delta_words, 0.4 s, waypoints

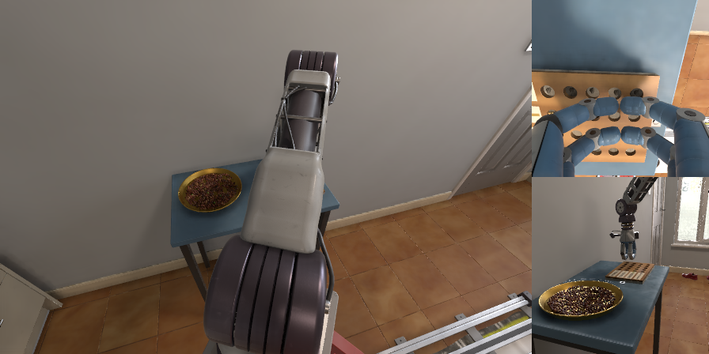R 170 666 784, 3 100 -6, 94 -1 34, 1, tips 18 -9 129, 18 8 129, -18 8 129, -18 -8 129. Head -69 42. Camera 707, 0 67 75, 100 0 0

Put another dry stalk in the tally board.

R left 149 up 12 near 30 tipnear 2 ccw 21 tipright 1 open 2t500499501i500502501m500502501r500498501
